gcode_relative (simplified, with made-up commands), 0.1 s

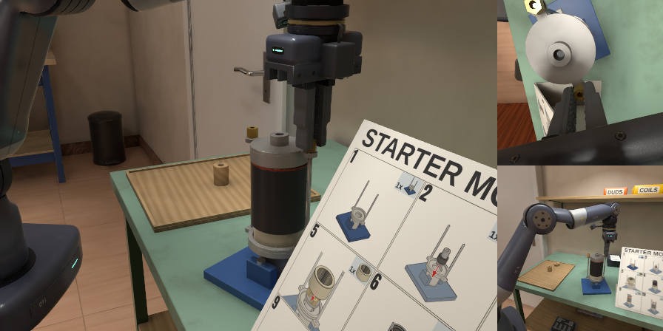R 603 -106 226, 0 0 -100, 72 69 0, 12. Camera 577 -656 394, -9 93 -35, 100 9 -1

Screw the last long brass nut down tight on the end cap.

G91 G1 X0.0 Y0.0 Z0.0 A0.0 B0.0 C-12.8 S0.2
